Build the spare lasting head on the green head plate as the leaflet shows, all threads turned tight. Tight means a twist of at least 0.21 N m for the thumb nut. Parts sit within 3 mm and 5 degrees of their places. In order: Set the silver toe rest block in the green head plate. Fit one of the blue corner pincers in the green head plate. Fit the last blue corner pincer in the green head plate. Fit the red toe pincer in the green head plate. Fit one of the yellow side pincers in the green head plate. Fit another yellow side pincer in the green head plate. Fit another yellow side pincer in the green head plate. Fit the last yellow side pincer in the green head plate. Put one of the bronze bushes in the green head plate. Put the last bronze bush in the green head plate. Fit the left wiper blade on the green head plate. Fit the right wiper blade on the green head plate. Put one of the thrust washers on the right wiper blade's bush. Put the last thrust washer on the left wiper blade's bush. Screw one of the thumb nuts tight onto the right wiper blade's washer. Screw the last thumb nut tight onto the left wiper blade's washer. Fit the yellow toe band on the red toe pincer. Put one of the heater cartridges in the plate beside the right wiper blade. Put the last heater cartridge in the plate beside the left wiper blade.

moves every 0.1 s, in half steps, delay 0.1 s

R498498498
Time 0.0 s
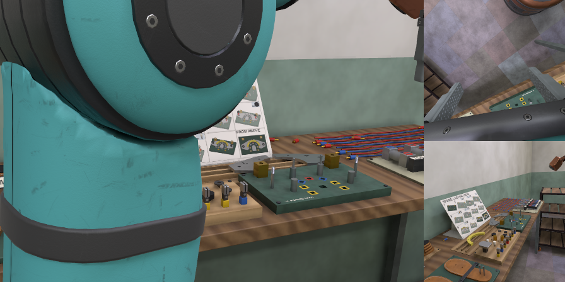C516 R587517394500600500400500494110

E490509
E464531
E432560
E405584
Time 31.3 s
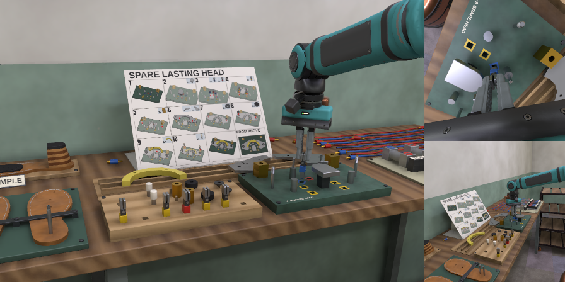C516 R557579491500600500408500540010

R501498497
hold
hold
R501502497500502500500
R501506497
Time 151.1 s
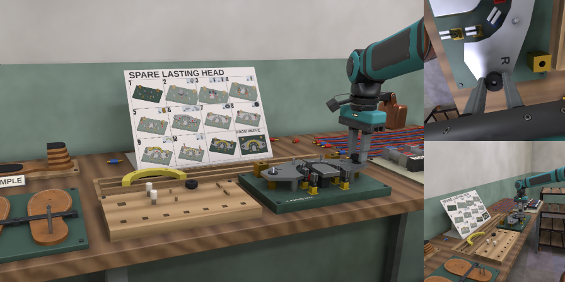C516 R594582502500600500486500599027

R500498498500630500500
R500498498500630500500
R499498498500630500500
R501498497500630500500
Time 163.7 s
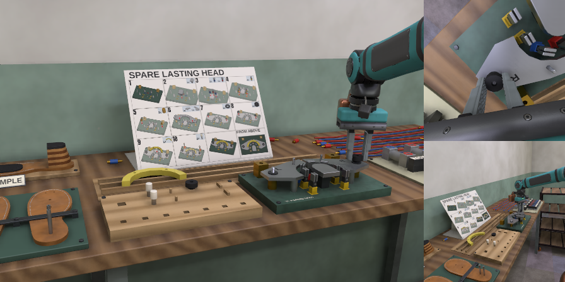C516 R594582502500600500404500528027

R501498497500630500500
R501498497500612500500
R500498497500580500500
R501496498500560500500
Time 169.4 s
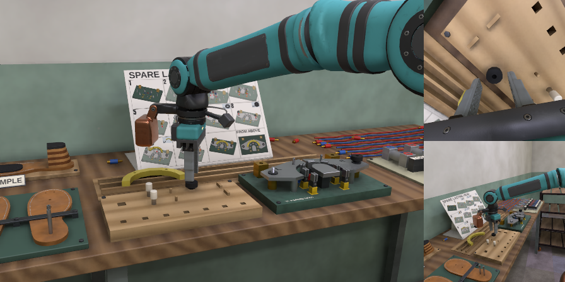C516 R489588477500600500485500401044

R502526498500502500500
R502512498
R502504498500502500460
R502498498500500502460
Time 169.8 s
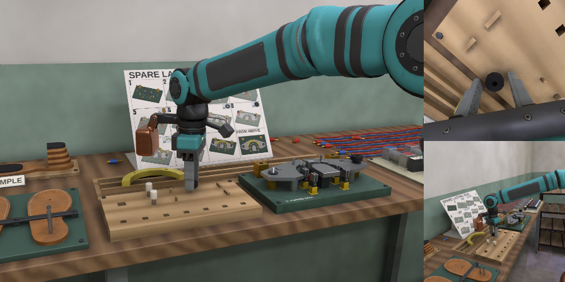C516 R489592477500600500484500401041

R502496498500500502460
hold
R500494498
R500484498
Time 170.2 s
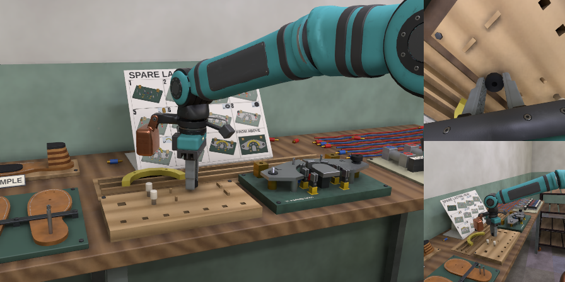C516 R489591477499600500484499401028

R502468498
R502444498
R508428499500494500500
R530426499500468500500
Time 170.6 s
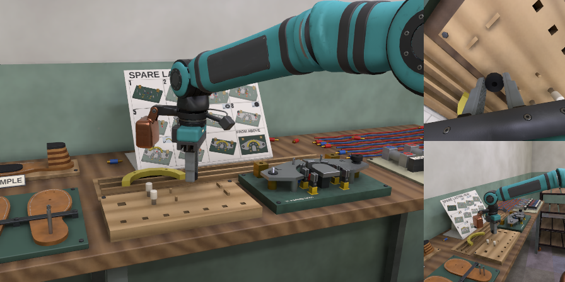C516 R490582477499600500487500401028

R559436501500438500500
R581456503500414500500
R592478504500402500500
R595492504500398498500
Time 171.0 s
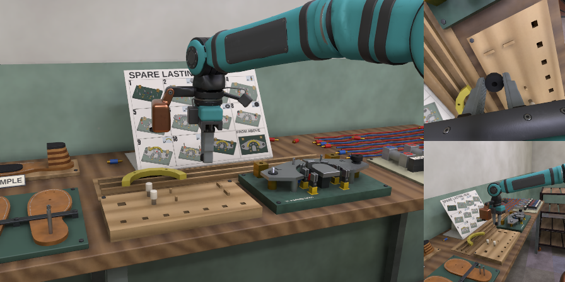C516 R504575478499600499541500409028

R596496504501396498500
R597494503501394498500
R597496503500394500500
R595496504500400500500
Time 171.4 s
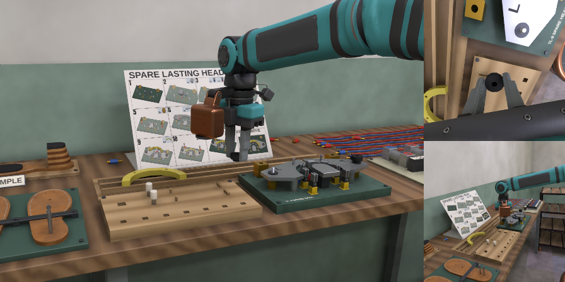C516 R522575479499600499589500454028

R588496504500406500500
R575496503501418497500
R560498501501434498500
R542506499502456498500
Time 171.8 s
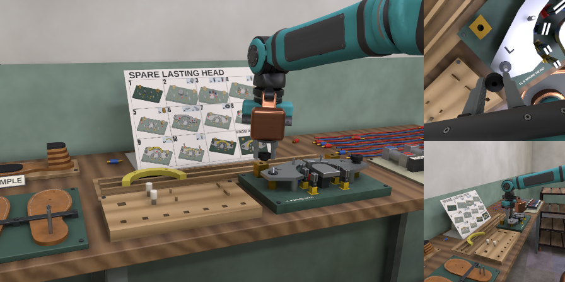C516 R534574480500600499600500498028

R524514500500474500500
R512512499500488500500
hold
hold
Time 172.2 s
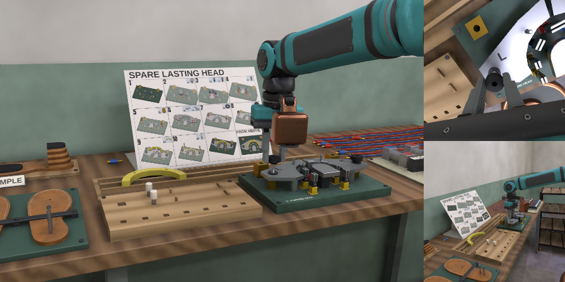C516 R537577480500600500599500510028

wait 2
R500500500
R500504500
R502508500
R502510498
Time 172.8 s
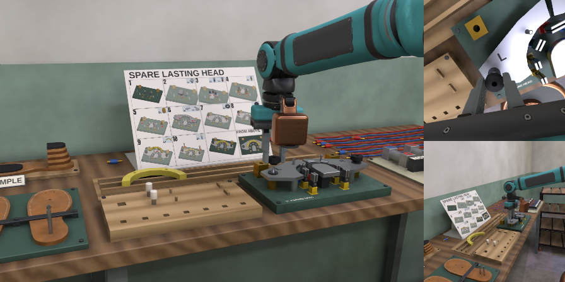C516 R537578480500600499599500510028

R502510498
R500508498
R500508498
R500508498
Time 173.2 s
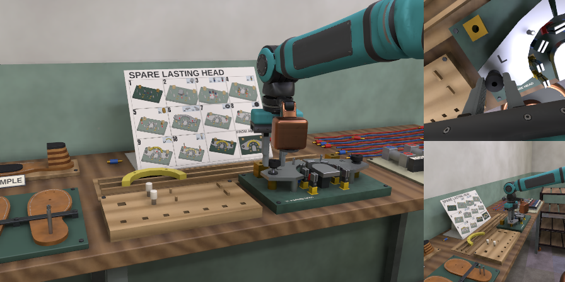C516 R537580480500600500599500510028

R502506498
hold
hold
R502498498500546500500
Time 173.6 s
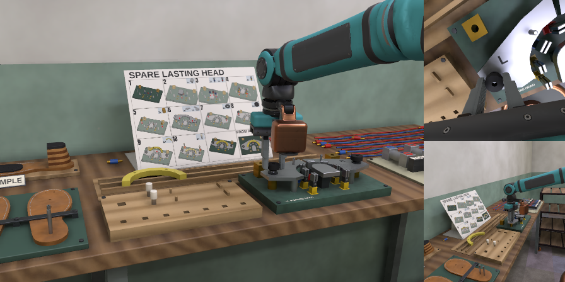C516 R537581480500600499599500510028

R502498498500592500500
R502498498500624500500
R502498498500630500500
R503498497500630500500
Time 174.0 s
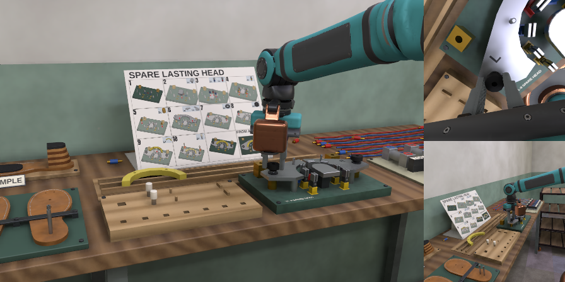C516 R537581480500600499584500446028

R503498498500630500500
R503498497500630500500
R502498497500630500500
R501498496500630500500
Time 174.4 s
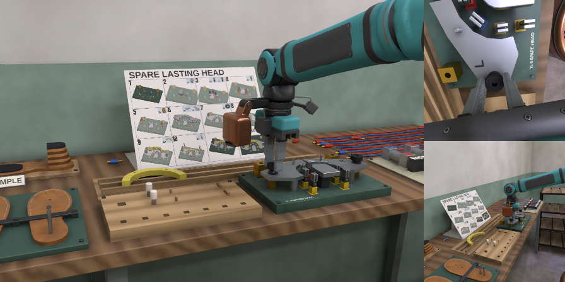C516 R537581480499600500516500401028

R503498496500628500500
R502498498500628500500
R501498498500630500500
R501498497500630500500
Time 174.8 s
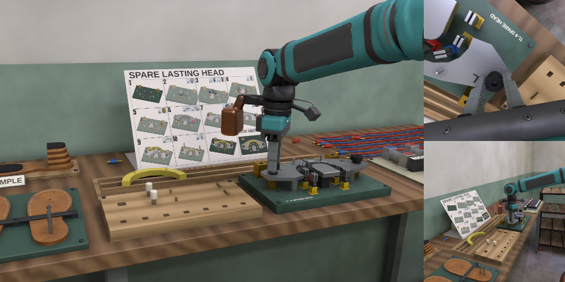C516 R537581480499600500438500422028

R500498497500630500500
R500498497500630500500
R501498498500630500500
R501498498500630500500
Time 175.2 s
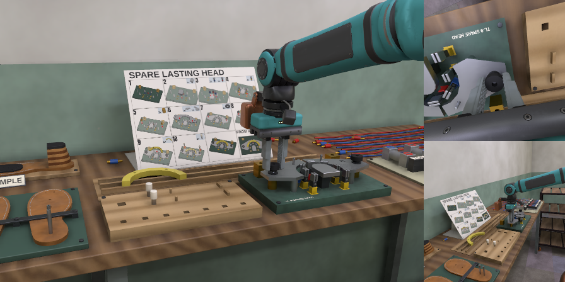C516 R537581480500600500401500483028

R500498498500630500500
R500498498500630500500
R501498497500630500500
R502498499500630500500
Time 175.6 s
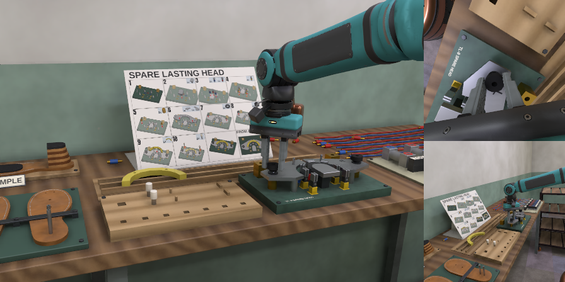C516 R537581480500600500422500562028

R501498499500630500500
R501498498500630500500
R503498499500630500500
R502498498500630500500
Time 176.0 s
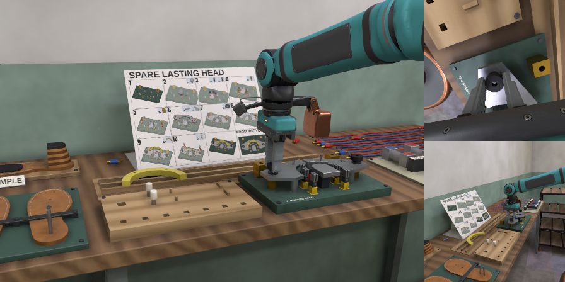C516 R537581480500600500494500600028

R502498500500628500500
R502498500500622500500
R502498499500608500500
R502498499500572500500
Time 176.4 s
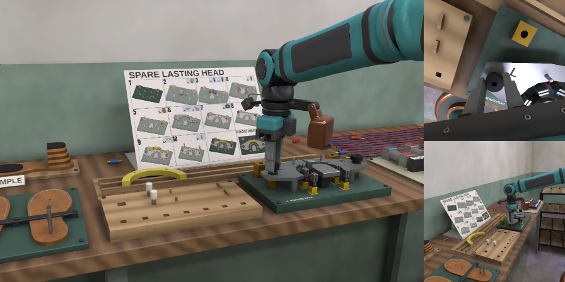C516 R537581480500600500568500574028

R501498499500534500500
hold
hold
hold
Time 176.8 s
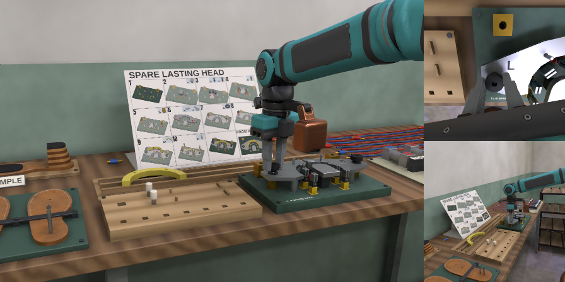C516 R537581480500600500583500556028

R501498498500500500510
hold
hold
hold
R502496497500474500500
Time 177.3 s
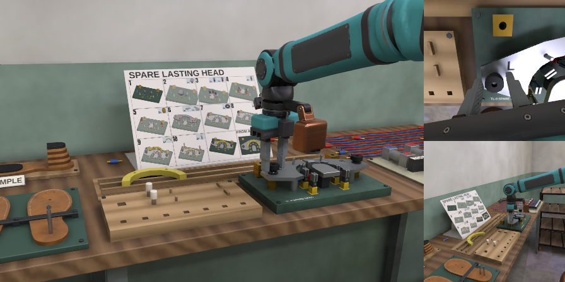C516 R537581480500600499583500556038

R502496497500430500500
R502496497500392500500
R503498497500374500500
R500498497500370500500
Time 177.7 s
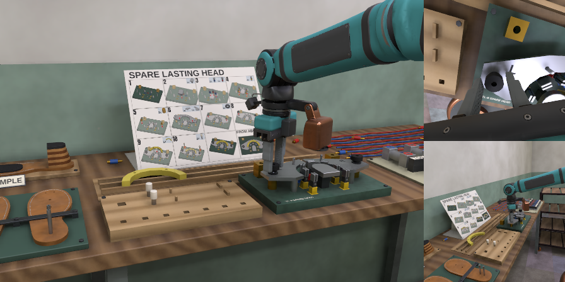C516 R537581480501600499548500587038

R501498497501370502500
R502496498500370502500
R502496498502370500500
R500496498502370500500
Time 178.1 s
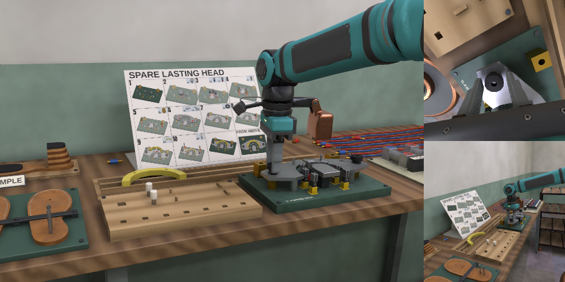C516 R537581480500600500467501595038

R501498498502370501500
R501498498500372500500
R502498499500372500500
R501496497500370500500
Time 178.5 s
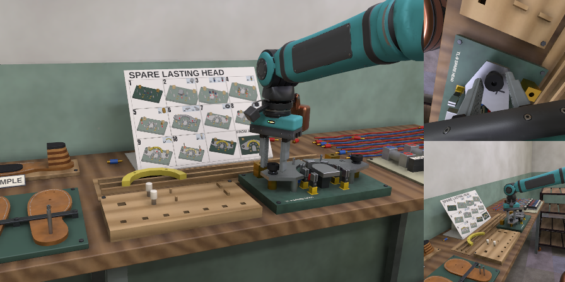C516 R537581480500600500405500530038

R501496497501370502500
R502496498500370502500
R502498498500370500500
R501498498500370500500
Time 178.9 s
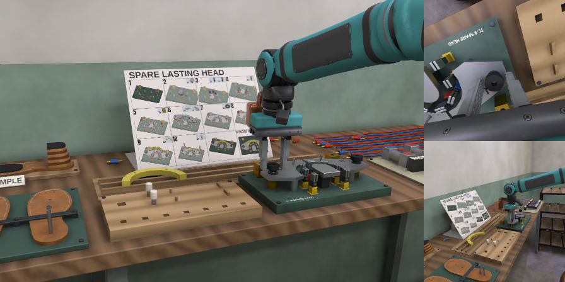C516 R537581480500600500409500458038

R502498497500370500500
R503498497500372503500
R503496498500372503500
R501496497500370500500
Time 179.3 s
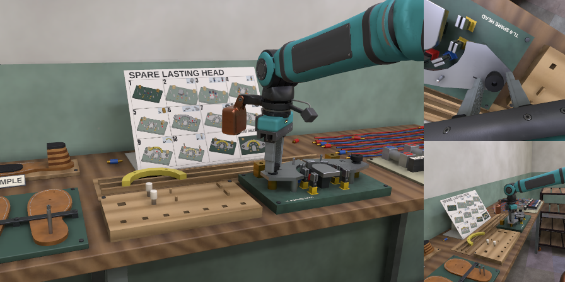C516 R537581480500600500470500405038

R500498498500370500500
R500498498500376500500
R502498498500386500500
R501496498500412500500
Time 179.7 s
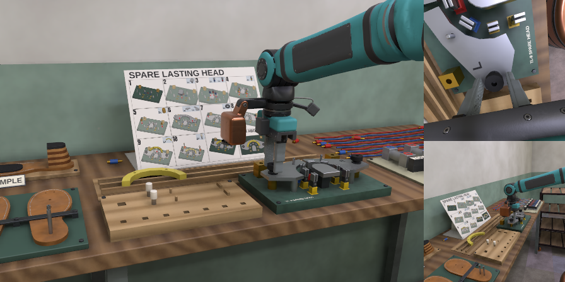C516 R537581480500600500557500418038

R501496498500450500500
hold
hold
hold
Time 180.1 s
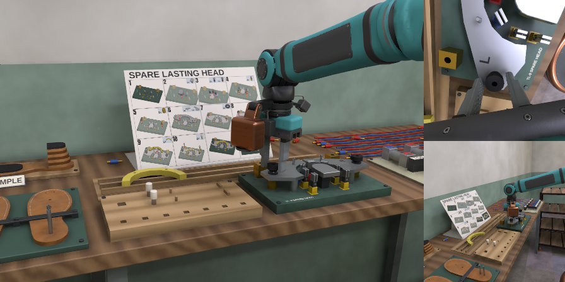C516 R537581480500600500573500432038

R500498497500502500462
hold
R500498497500500500500
hold
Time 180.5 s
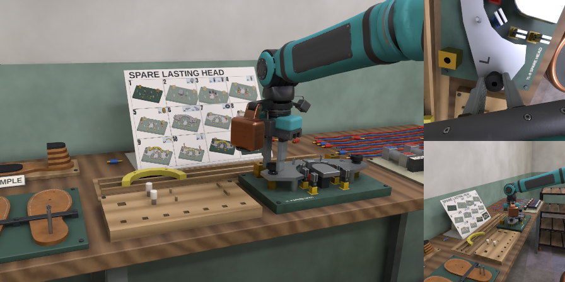C516 R537581480500600500573500432027

R501498499500508500500
R501498499500546500500
R501498499500590500500
R501498499500620500500
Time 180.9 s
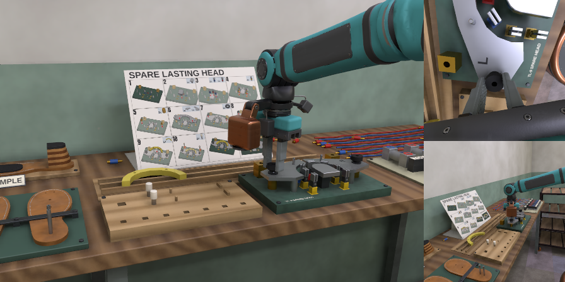C516 R537581480500600500553500415027

R501498498500628500500
R501498498500630500500
R500498498500630500500
R502498498500630500500
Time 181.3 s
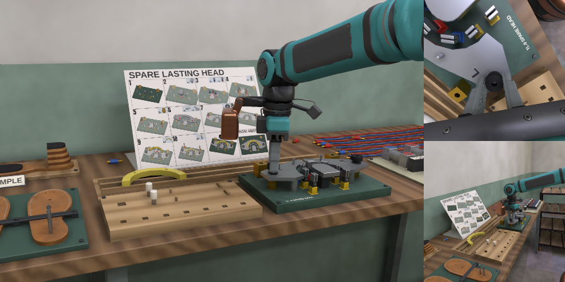C516 R537581480500600500463500407027

R501498498500630500500
R502498499500630500500
R502498499500630500500
R501498498500630500500
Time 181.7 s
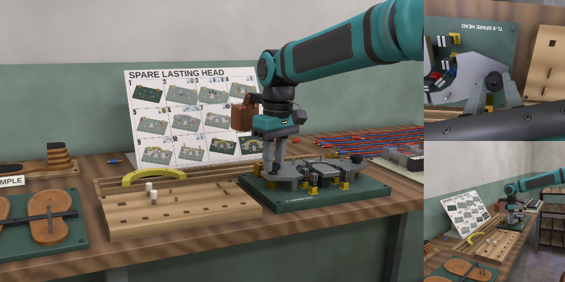C516 R537581480500600500410500456027

R501498498500630500500
R500498498500630500500
R502498498500628500500
R502498498500628500500
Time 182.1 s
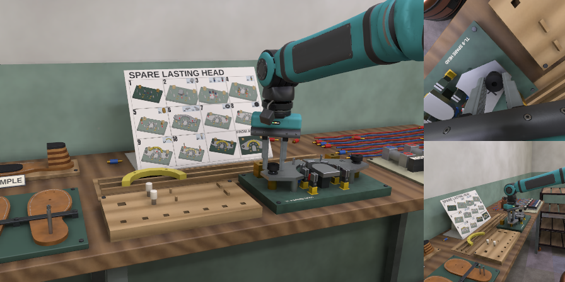C516 R537581480500600500411500546027

R502498499500630500500
R502498499500630500500
R501498499500630500500
R501498498500630500500
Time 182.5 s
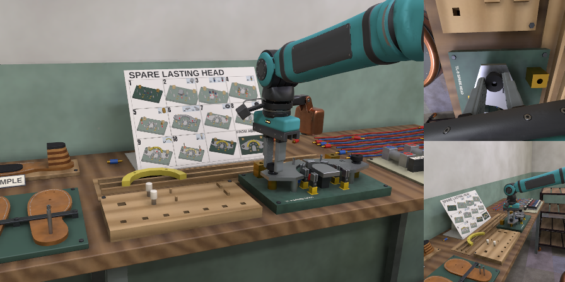C516 R537581480500600500475500597027

R503498499500630500500
R502498498500630500500
R502498498500628500500
R501498498500620500500
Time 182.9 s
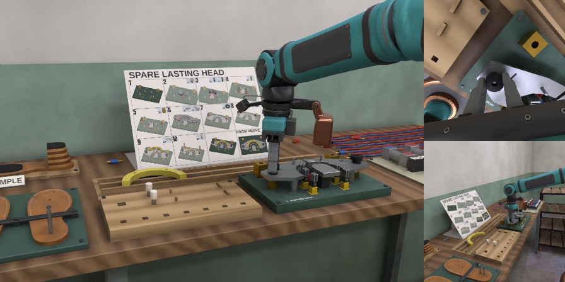C516 R537581480500600500554500584027

R501498497500606500500
R502498499500568500500
R501498499500532500500
hold
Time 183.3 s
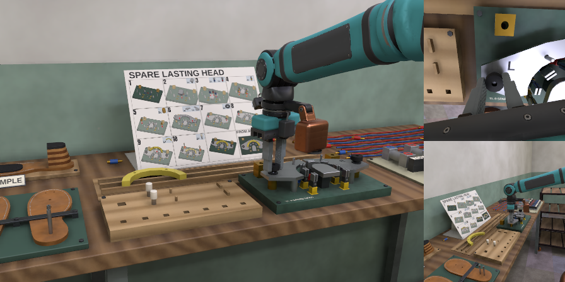C516 R537581480500600500582500557027

hold
hold
R501498498500500500511
hold
hold
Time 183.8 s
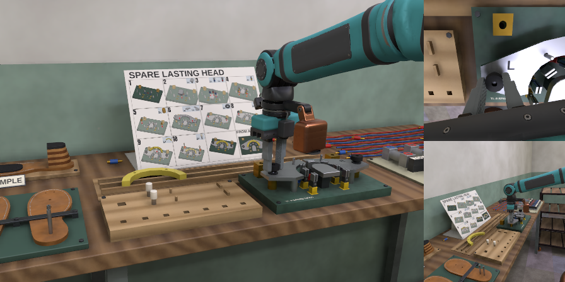C516 R537582480501600500583500556038

R502496497
R502496497500474500500
R502496497500430500500
R501496498500392500500
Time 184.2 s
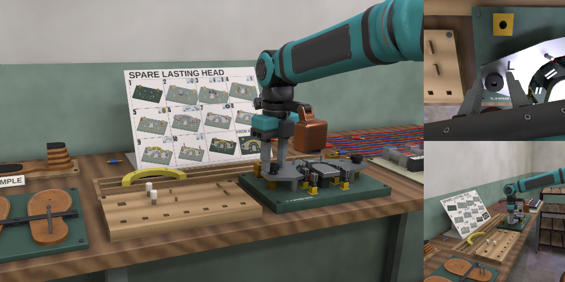C516 R537582480501600500577500564038

R501496499500374500500
R500498497500370500500
R501498497501370502500
R502498498500370502500
